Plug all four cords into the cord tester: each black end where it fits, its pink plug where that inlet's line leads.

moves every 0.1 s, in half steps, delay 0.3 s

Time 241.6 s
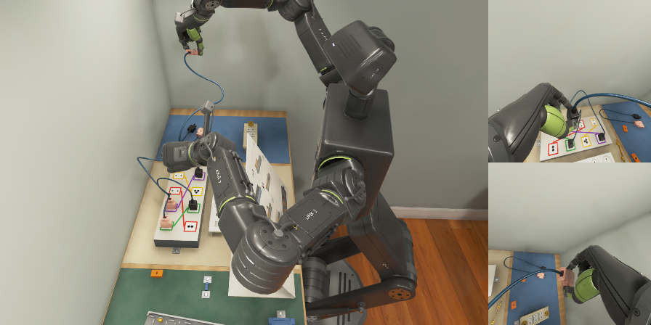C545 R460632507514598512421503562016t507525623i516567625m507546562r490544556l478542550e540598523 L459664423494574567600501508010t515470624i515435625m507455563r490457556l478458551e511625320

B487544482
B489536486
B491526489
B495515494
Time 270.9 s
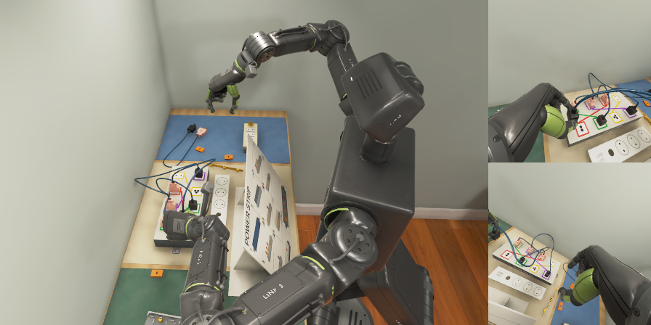C545 R487657468498600495400499506029t515516624i515577625m506544574r490541565l479539559e570623517 L459701401501574567600503496010t513470624i515435625m507455563r490457556l478458551e491644295

L504570526500504504500e478546535
L502556506
R506498496 L506540498
L504514498
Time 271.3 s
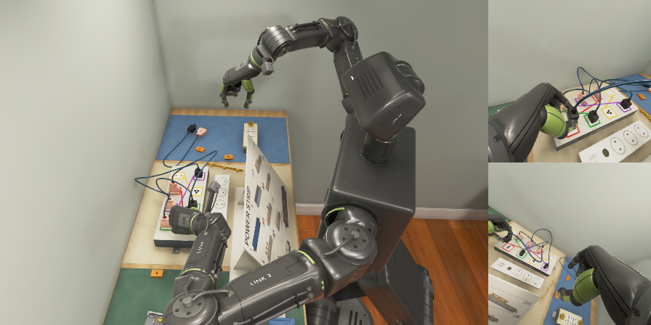C545 R495653469499600500400499507029t515516624i515577625m506544575r490541565l479539559e576620518 L460712412501575566599507490010t513470624i515435625m507455563r490457556l478458551e483651305

Lt507463482
hold
hold
hold
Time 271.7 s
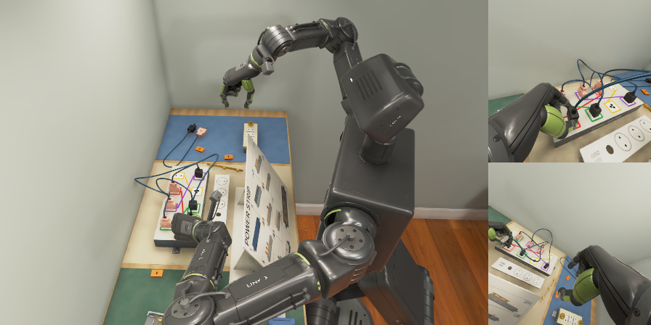C545 R495653468499600500400499507029t515516624i515577625m506544575r490541565l479539559e576620518 L460720412501574567599508490010t513470624i515435625m507455563r490457556l478458551e482657307

hold
L502498498
R504496496
L502498498
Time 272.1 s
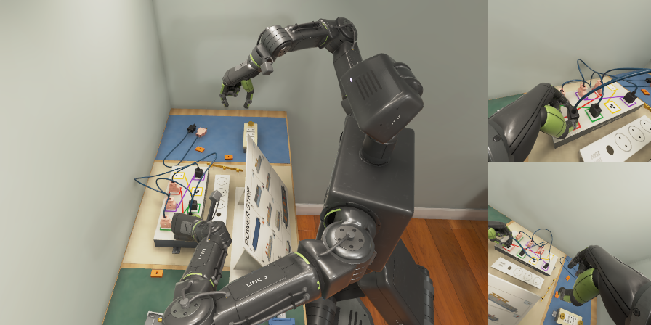C545 R495654468500600500400500507029t515516624i515577625m506544574r490541565l479539559e576620518 L460720412501575567599508490010t514470624i515435625m507455563r490457556l478458551e482657308

R502498498
hold
hold
L500500498502496498500
L498504498502494494500
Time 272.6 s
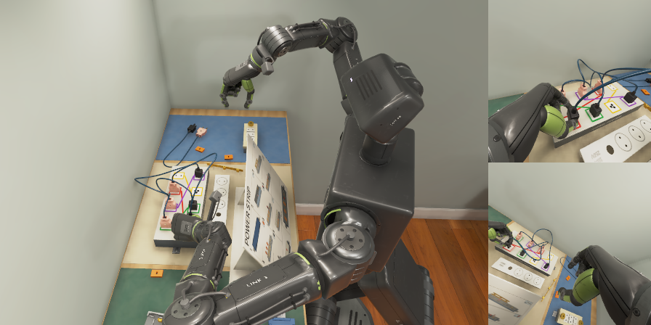C545 R495653468499600500400499507029t515516624i515577625m506544575r490541565l479539559e576620517 L460720412501575567599508490010t514470624i515435625m507455563r490457556l478458551e482657307

L496508500501490490500
L496510502501488490500
L496510500502488492500
L498506500502492494500
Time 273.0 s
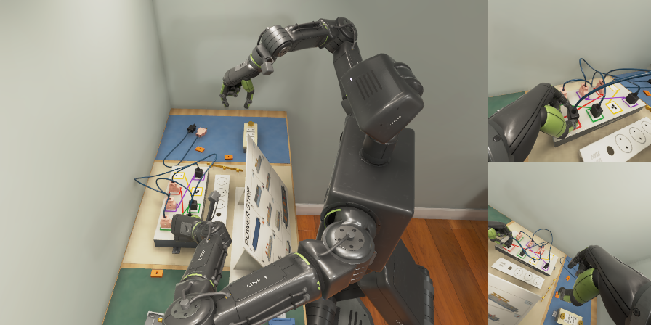C545 R495653468499600500400499507029t515516624i515577625m506544575r490541565l479539559e576620517 L460721411501574567600505493010t514470624i515435625m507455563r490457556l478458551e482658307

L500502500502496496500
hold
hold
hold
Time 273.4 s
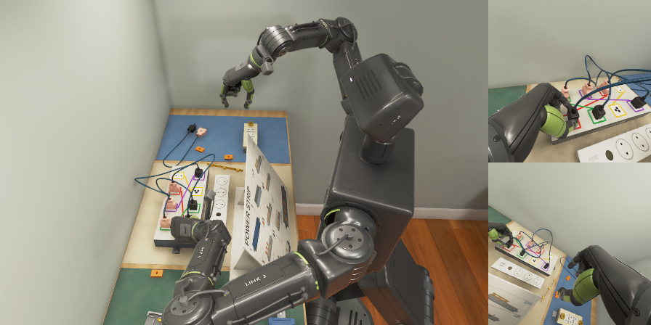C545 R495653468500600500400500507029t515516624i515577625m506544575r490541565l479539559e576620517 L459723412501573568600499500010t514470624i515435625m507455563r490457556l478458551e482659309

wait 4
L504500500
L504504500
L502506500
L500506500
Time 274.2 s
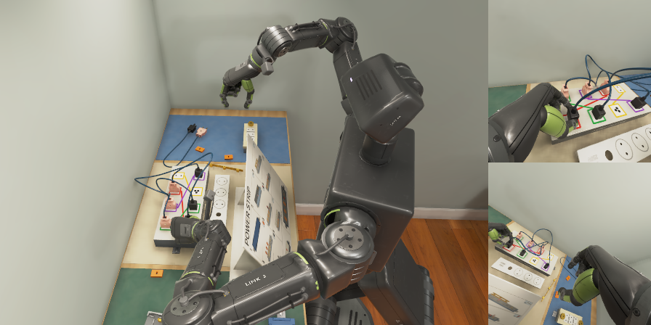C545 R495653468499600500400499507029t515516624i515577625m506544575r490541565l479539559e576620517 L459723412501573568600498501010t514470624i515435625m507455563r490457556l478458551e482659309

L502506500
L502508498
L502510498
L502512498
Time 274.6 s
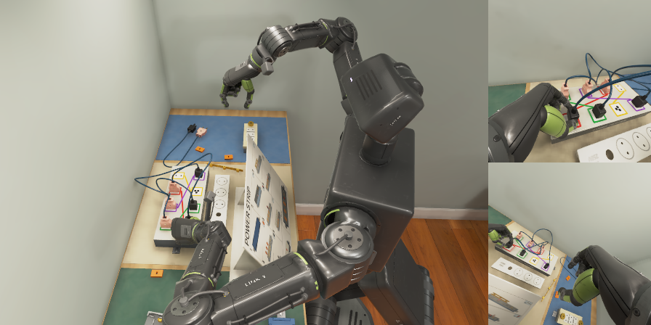C545 R495653468499600500400499507029t515516624i515577625m506544574r490541565l479539559e576620517 L459724412501573568600498500010t515470624i515435625m507455563r490457556l478458551e482660310

L502496500
hold
hold
hold
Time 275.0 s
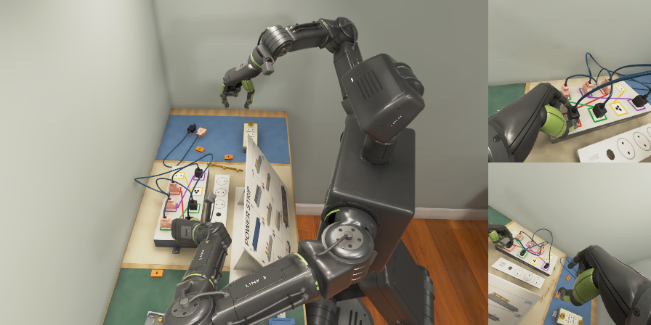C545 R495653468499600500400499507029t515516624i515577625m506544575r490541565l479539559e576620517 L459725412501573569600499500010t516470624i516435625m507455563r490457556l478458551e482661310

L502500498
hold
L502500500498500500500t505468486i506534484
L502500500492498500500t504475491i504527489
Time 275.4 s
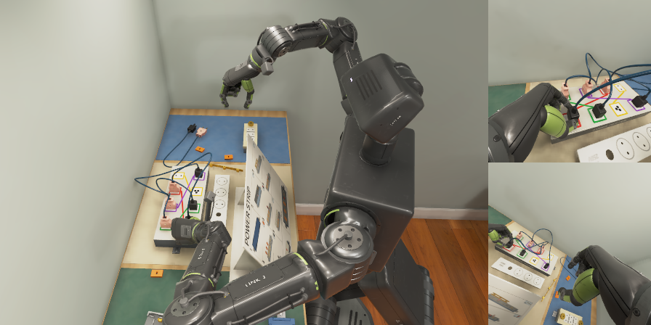C545 R495653468500600500400500507029t515516624i515577625m506544575r490541565l479539559e576620517 L459725412501573568600498501010t515470624i516435625m507455563r490457556l478458551e482661310

L502498500484500499500t504480493i504523492
L500496502478500499500t502483495i500520493
L498492504474500502500t500483495i493518493
Re500500500 L502496502472500500500t501485496i497516495e485460543
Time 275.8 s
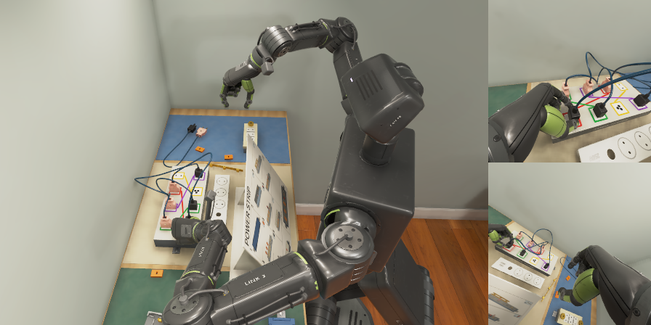C545 R495653468499600500400499507029t515516624i515577625m506544575r490541565l479539559e576620517 L459725412501576565600498501011t517471624i523436626m507455563r490457556l478458551e481660310

L502498500472502500500t502486496i500514495
L504498500472502500500i502513496
L504498500476500499500t502487497i502512497
L502498502480500499500t502488497
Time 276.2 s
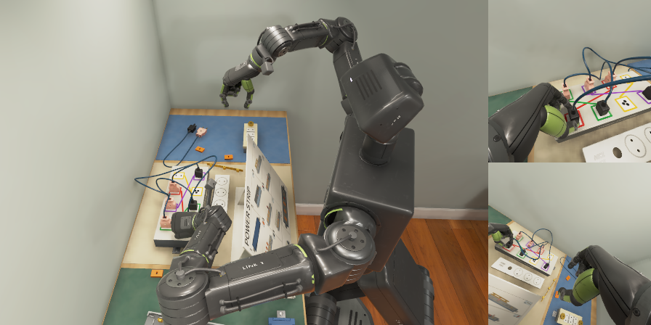C545 R495653468499600500400500507029t515516624i515577625m506544575r490541565l479539559e576620517 L459724412501586550600498501012t516472624i515436625m507455563r490457556l478458551e478653318

L502498500486500499500
Lt501489497
L502500498
hold
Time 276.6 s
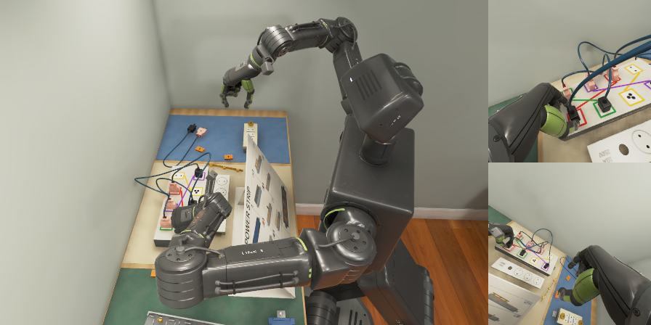C545 R495653468499600500400499507029t515516624i515577625m506544575r490541565l479539559e576620517 L459724412501594535600498501012t517472624i516435625m507455563r490457556l478458551e476647326

hold
hold
hold
L500500500496504498500t501485496i502516495r500500501
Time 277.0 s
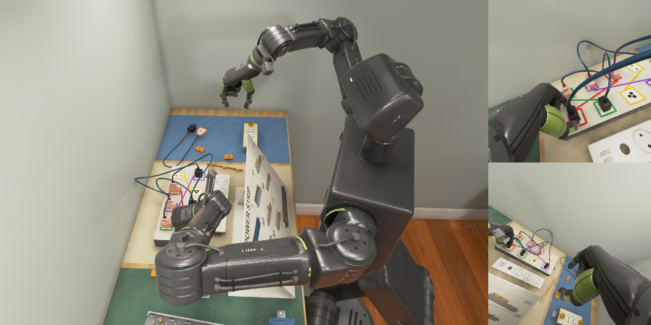C545 R495653468499600500400499507029t515516624i515577625m506544575r490541565l479539559e576620517 L459724412501594534600498501012t517472624i516435625m507455563r490457556l478458551e476647327

L500502502494506498500t502474491i504526489m500500501r500501501l500500501e499488512
L502508500494506498500t503465485i506535483
L502514498
L504520496498502498500t503464485r500499499
L504522496498502498500m500500499l500500499
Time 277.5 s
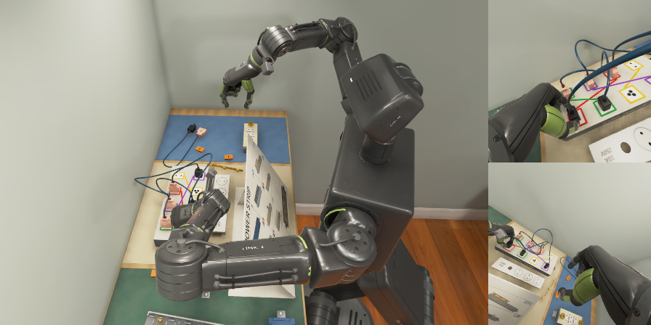C545 R495653468499600500400499507029t515516624i515577625m506544575r490541565l479539559e576620517 L459725412503595531600498498011t517472624i515436625m507455563r490457556l478458551e476645328

L504522496500504498500t502465485
L504528494
L506532494498502496500
L506536494496502496500
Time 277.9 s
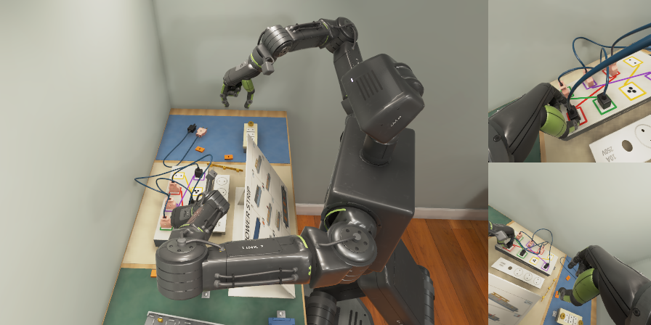C545 R495653468499600500400499507029t515516624i515577625m506544574r490541565l479539559e576620517 L459726412504595530600497496011t517471624i516436625m507455563r490457556l478458551e476646329

hold
hold
hold
hold
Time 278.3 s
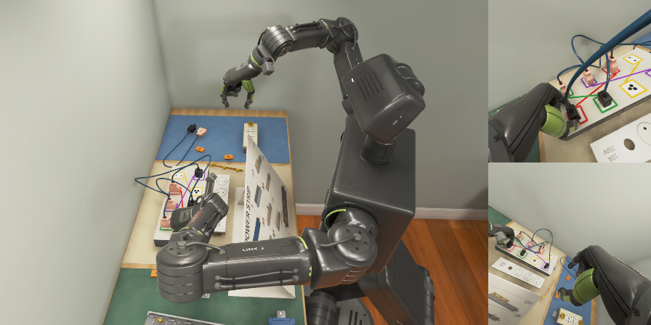C545 R495653468499600500400499507029t515516624i515577625m506544574r490541565l479539559e576620517 L458728412504595530600497494010t518471624i516436625m507455563r490457556l478458551e476647328

hold
hold
hold
hold
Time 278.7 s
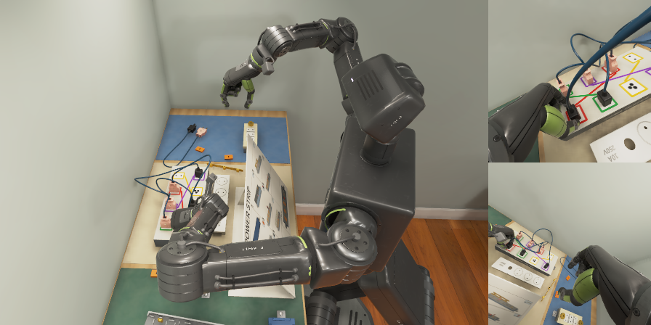C545 R495653468499600500400499507029t515516624i515577625m506544575r490541565l479539559e576620517 L458729412504595529600497494011t518471624i516436625m507455563r490457556l478458551e476648329

Ri500501500 L506512498500500498500t502468486i505531486
L504506500502500498500t500485496i502515496
L504502502t500501500i500499500
L504498500t500502500i500497500
L504498500500502500500t500504500i500496500
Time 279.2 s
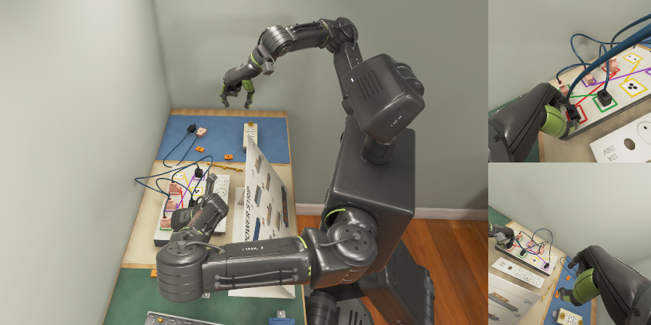C545 R495653468499600500400499507029t515516624i515577625m506544575r490541565l479539559e576620517 L458729412504595530600497495011t517472624i516436625m507455563r490457556l478458551e476648329

L504494500t499508500i500492500m500501504r500501502l500501501e500492502
L502476494i500491500m500501506r500502506l501502505e504480494
R500496500502500500500 L499454486t498504500i499495500m499499507r500502504l501501504e507468482
R496496502506502500500 L501432476m499500506r500503504l501502504e514458463
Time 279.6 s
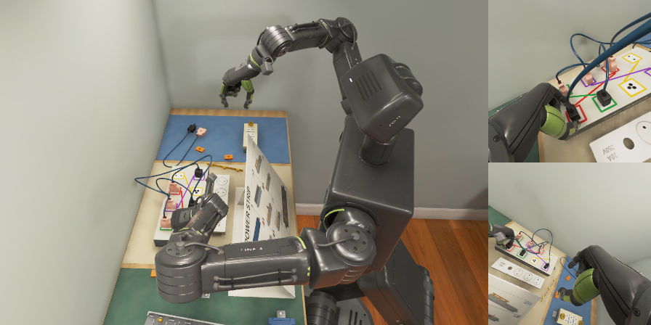C545 R495653468500600500400500507029t515516624i515577625m506544575r490541565l479539559e576620517 L459729412505595530600496494016t517475624i516432625m507455563r490457556l478458551e476648328

R492496502508502500500 L500416468502502500500m500500506r500502504l501501505e521450453
R488496507510502499500 L505402458504506500500i500501500m500501504e534444434
R483490511514504499500 L507384451506508500500m500500502e547438419
R479490513520506499500 L515382447506510500500m500500501r500500502
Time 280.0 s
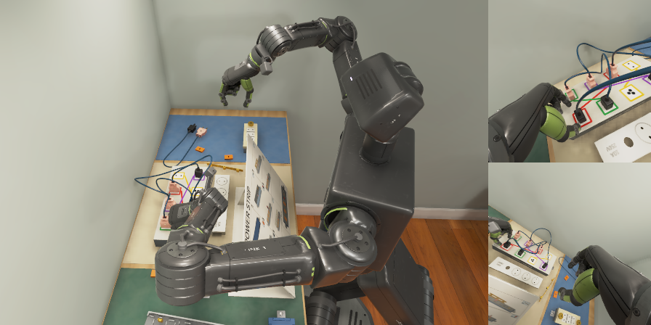C545 R494653469500600502400500508029t515516624i515577625m506544575r490541565l479539559e576619517 L459718409505595530600497494025t515480624i515426625m506456571r490460561l478461555e477641324

R475488516522506499500 L517382445506512500500
R471490520524506497500 L520386441508514500500r500499501
R469490522526508496500 L524388438510516499500t500499500r500499501
R465488524530508496500 L530390438510518497500t500494499i500505499m500500499r500499500
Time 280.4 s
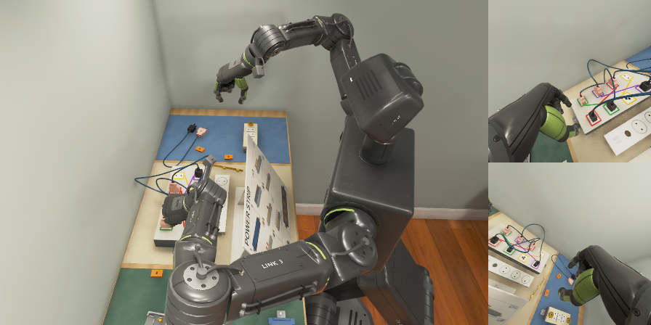C545 R490652472501599514401499511029t515516624i515577625m506544575r490541565l479539559e572616514 L461695398507594533599497487024t515480624i515426625m506457574r490461565l479461559e487630308

R464488526532508496500 L532392436510520497500t500499500i500499500m500500501r500500501e571522423
R462488528532508494500 L534398436512522497500i500500501e566530436
R464488528530508494500 L534404438512522497500i500498501m500500501
R468490526528508496500 L531420446510520497500
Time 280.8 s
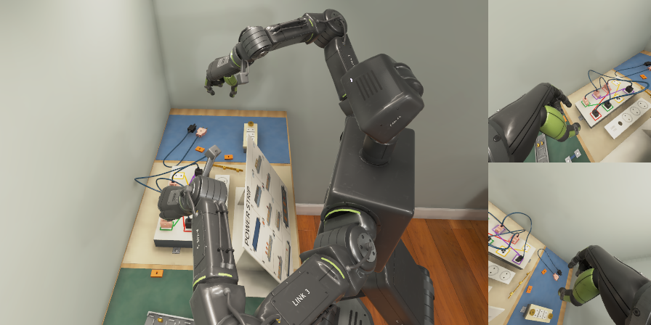C545 R483649478505594533401500516029t515516624i515577625m506544575r490541565l479539559e564611509 L467671385512591539597498475020t515478624i515428625m506457574r490460566l479461559e502630288

R473492522524506497500 L527436456508518498500t500501500
R481494517516504497500 L522456469506514498500
R489494513512502497500 L517470479504508498500
R496496508 L509484491502504498500
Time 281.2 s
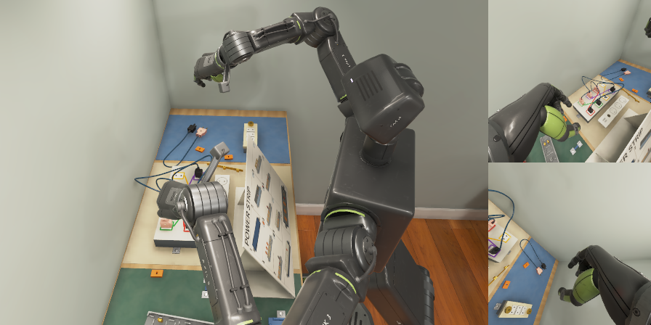C545 R475647484511585552402500522029t515516624i515577625m506544575r490541565l479539559e556607502 L474653373519588544592500461022t515479624i515426626m506457575r491460566l479461559e514637276

hold
L502498502
hold
R502498500
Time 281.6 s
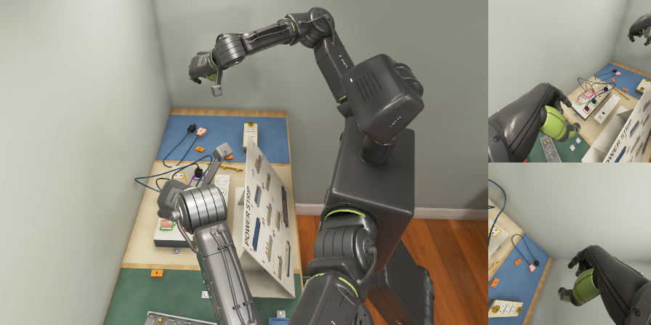C545 R472646486514580558403500523029t515516624i515577625m506544575r490541565l479539559e552606499 L476647369522586545590500456023t515479624i515426626m506457575r491460566l479461559e517640274

hold
hold
L504498504
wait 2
L502498502
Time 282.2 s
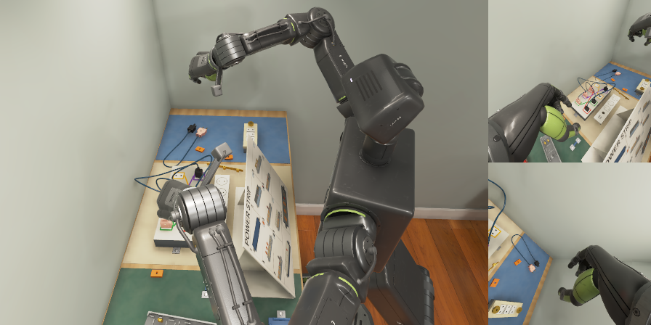C545 R472646486514581558403500523029t515516624i515577625m506544575r490541565l479539559e552606499 L476647369523586545590500456023t515479624i515426626m506457575r490460566l479461559e517640274

hold
B501497499
B504487496
B508473491
B512459486
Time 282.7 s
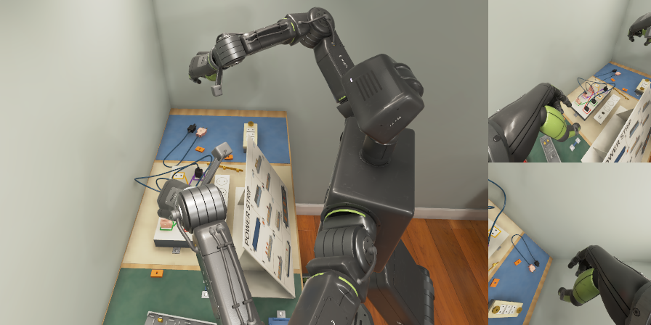C545 R472646486514581558403500523029t515516624i515577625m506544575r490541565l479539559e552606499 L476647369523586545590500456023t515479624i515426626m506457575r491460566l479461559e516640274

B515449483
B517444482
B517443481
B516446482
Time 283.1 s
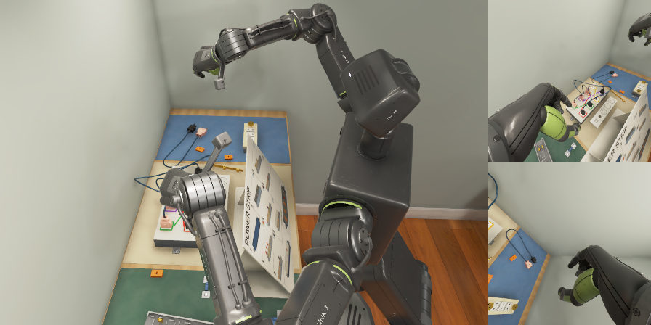C545 R475646498515580558403500525029t515516624i515577625m506544575r490541565l479539559e556607510 L476648381524586545589500454023t515479624i515426626m506457575r491460566l479461559e514639287

B514453484
B511463488
B507476492
hold
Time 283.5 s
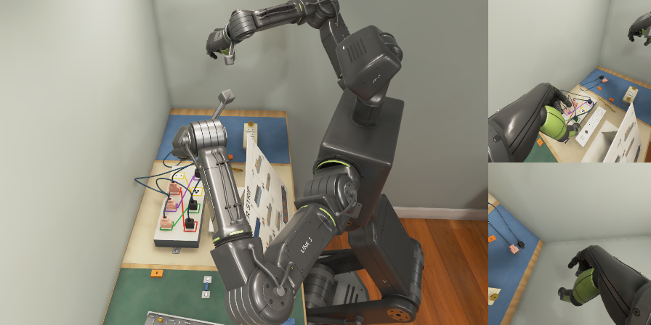C545 R483647531518581556405500531029t515516624i515577625m506544575r490541565l479539559e563606536 L477647414526587543586499449023t515479624i515426626m506457575r491460566l479461559e510640315

L499500488
hold
hold
hold
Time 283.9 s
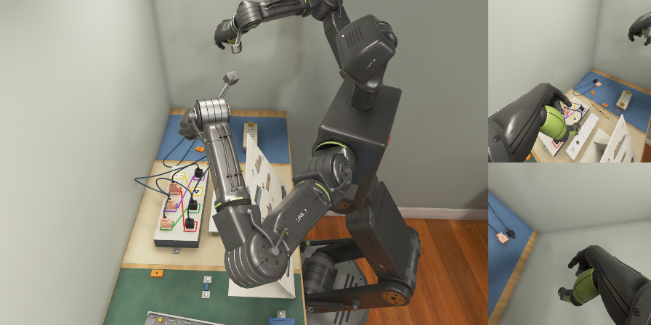C545 R487647546519581555406500533029t515516624i515577625m506544575r490541565l479539559e568606548 L479647429527587542584499446023t515479624i515426626m506457575r491460566l479461559e509640329

hold
hold
hold
hold
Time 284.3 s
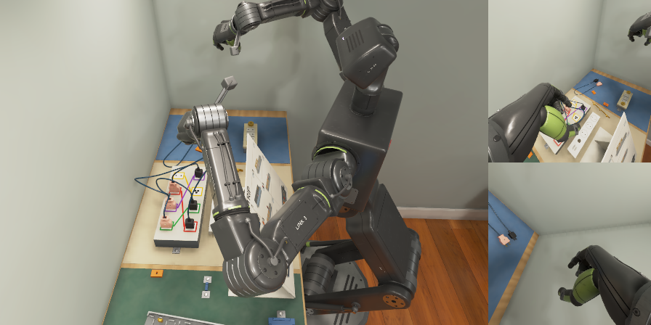C545 R486646543520580556406500533029t515516624i515577625m506544575r490541565l479539559e567606548 L478648426527586543585500447023t515479624i515426626m506457575r490460566l479461559e508640328

hold
R486510497502500500500
R468524496506502498500
R453540493508502498500
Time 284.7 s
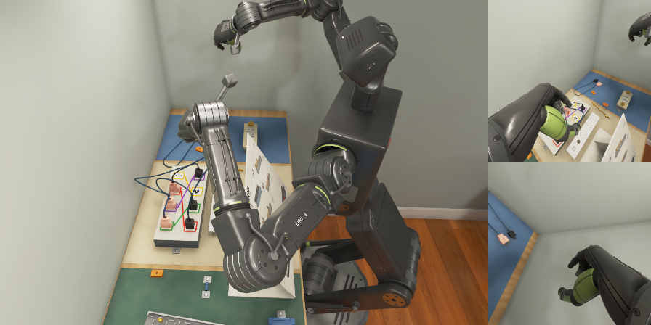C545 R487646544520581556406500533029t515516624i515577625m506544575r490541565l479539559e568606548 L478648427527586542585500447023t515479624i515426626m506457575r490460566l479461559e508640328

R445552489508502498500
R437570488510504497500
R433584488512504497500e421538457
R437596488510502497500e425546456
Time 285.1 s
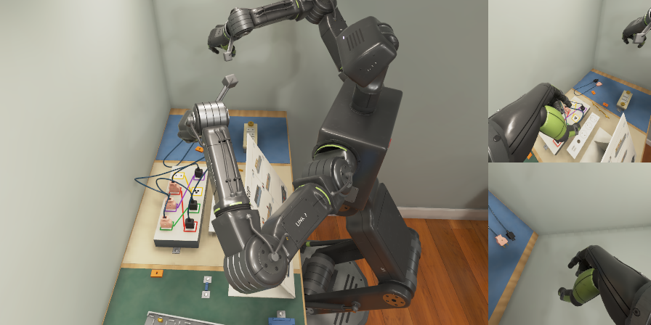C545 R481651543521578558406500534029t515516624i515577625m506544575r490541565l479539559e561608545 L478647427527586542585500447023t515479624i515426626m506457575r491460566l479461559e508640328

R445600489508502498500e432560464
R453604493508502498500e436580476
R460608494508502498500
R466610494506500500500
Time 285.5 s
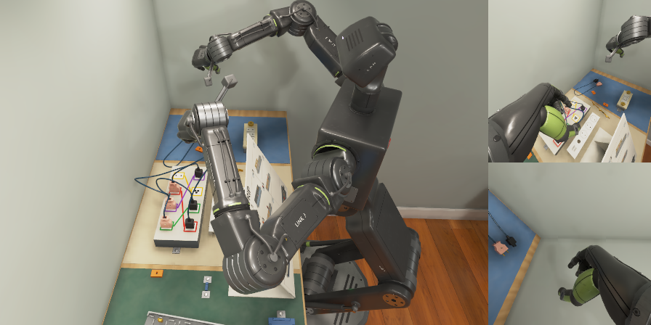C545 R466669540525573563407500536029t515516624i515577625m506544575r490541565l479539559e545616536 L478648427527586542585500447023t515479624i515426626m506457575r491460566l479461559e508640328

R472612496506500500500e461594478
R478612497e464592476
R482616497502500500500e472588472
R486608499502500502500e480590473 Le500500500
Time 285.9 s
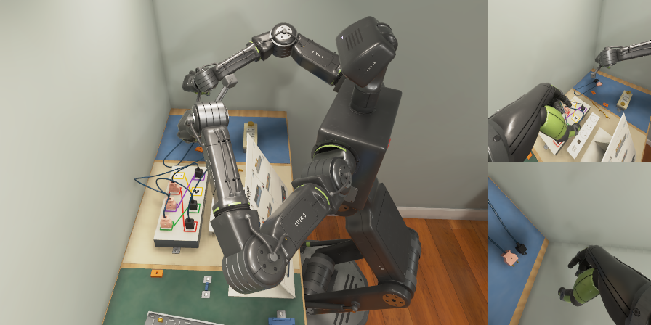C545 R457692538527569567407500537029t515516624i515577625m506544575r490541565l479539559e532633531 L478647427527586542585500447023t515479624i515426626m506457575r490460566l479461559e508639328

R494606500502500500500
R498590500
R498570500
R500550500
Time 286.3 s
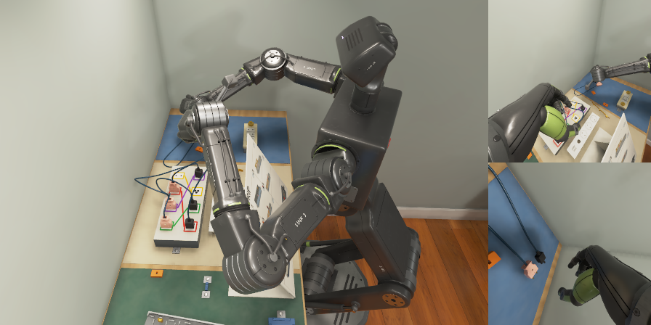C545 R452716538528567568407500538029t515516624i515577625m506544575r490541565l479539559e527652525 L478648427527586542585500447023t515479624i515426626m506457575r491460566l479461559e509640328

R502532502
R504514502
hold
hold
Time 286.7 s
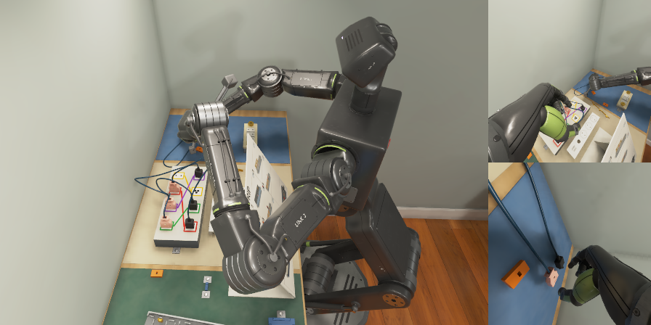C545 R451733537528567569407500538029t515516624i515577625m506544575r490541565l479539559e525665521 L478647427527586542585500447023t515479624i515426626m506457575r491460566l479461559e508640328

R502498502
hold
hold
hold
hold
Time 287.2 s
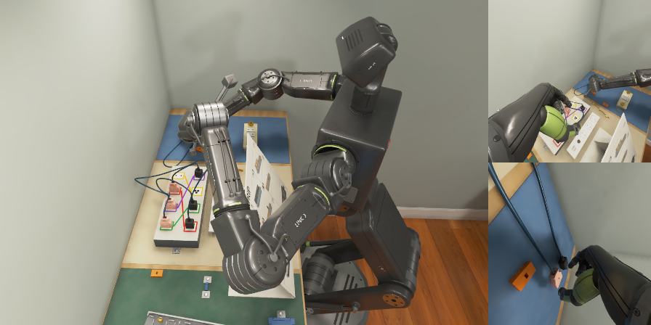C545 R451735537528567569407500538029t515516624i515577625m506544575r490541565l479539559e525666520 L478647427527586542585500447023t515479624i515426626m506457575r491460566l479461559e508640328

hold
R504496504
hold
R502498504
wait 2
R502500500
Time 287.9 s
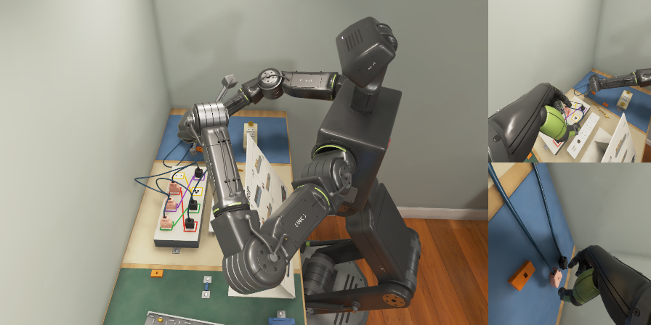C545 R452735538528567569407500538029t515516624i515577625m506544575r490541565l479539559e526666521 L478648427527586542585500447023t515479624i515426626m506457575r491460566l479461559e508640328

R502504498
R502508496
R502508496
R502508498
R502508500e502518494
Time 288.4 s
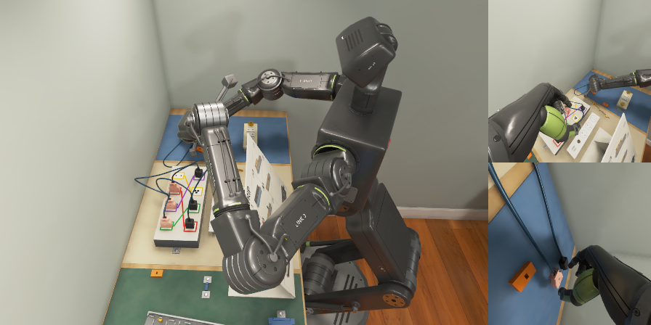C545 R451736538528567569407500538029t515516624i515577625m506544575r490541565l479539559e525667520 L478648427527586542585500447023t515479624i515426626m506457575r491460566l479461559e508640328

R502510500
R504510502
R502510500
R502510500
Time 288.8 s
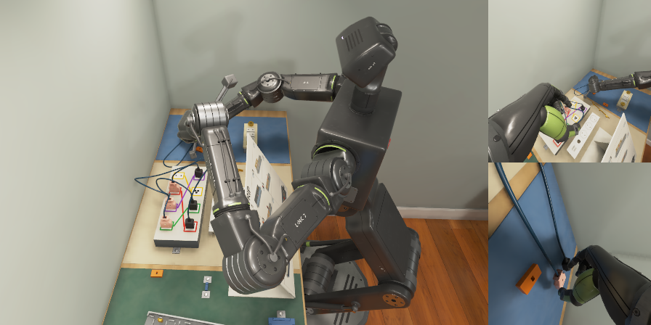C545 R451738537528567569407500538029t515516624i515577625m506544575r490541565l479539559e525669519 L478647427527586542585500447023t515479624i515426626m506457575r490460566l479461559e508639328

R502508500502498500500e502518494
R502508502e504518496
R504510504500500500500e504516496
R504510502
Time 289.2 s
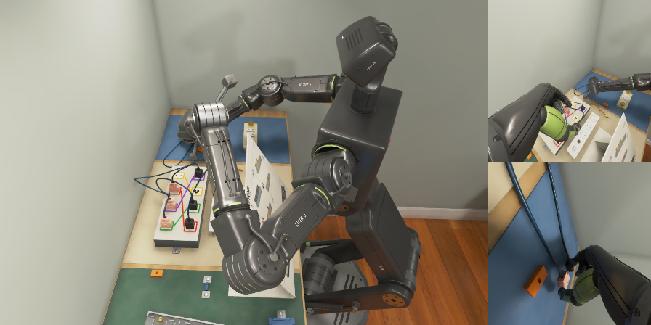C545 R451741537528567569407500538029t515516624i515577625m506544575r490541565l479539559e526672518 L478648427527586542585500447023t515479624i515426626m506457575r491460566l479461559e509639328

R502508500
R502510500
R504510502
R504496502
